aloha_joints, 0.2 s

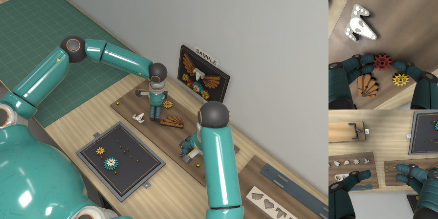R joints 148 93 -78 106 121 -114 -39, 422 -304 250, 0 -1 -100, 0 100 -1, 50, tips 0 -34 131, 12 33 132, -12 33 132. L joints 138 42 -107 76 -64 73 96, 591 49 12, 0 0 -100, 76 65 0, 38, tips 0 28 130, 12 -26 131, -12 -27 131. Torso joints 318. Base. Camera 11 -517 1074, 46 41 -79, 71 -71 4
[2.411, 0.732, -1.868, 1.326, -1.110, 1.269, 1.668, 0.30, 0.000, 0.028, 0.130, 0.012, -0.026, 0.131, -0.012, -0.027, 0.131, 2.581, 1.626, -1.364, 1.855, 2.107, -1.982, -0.673, 0.40, 0.000, -0.034, 0.131, 0.012, 0.033, 0.132, -0.012, 0.033, 0.132, 0.318, 0.000, 0.000, 0.000]

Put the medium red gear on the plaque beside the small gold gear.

[2.412, 0.733, -1.867, 1.326, -1.110, 1.269, 1.668, 0.21, 0.000, 0.022, 0.130, 0.012, -0.021, 0.131, -0.012, -0.022, 0.131, 2.581, 1.626, -1.364, 1.855, 2.107, -1.982, -0.672, 0.40, 0.000, -0.034, 0.131, 0.012, 0.033, 0.132, -0.012, 0.033, 0.132, 0.318, 0.000, 0.000, 0.000]
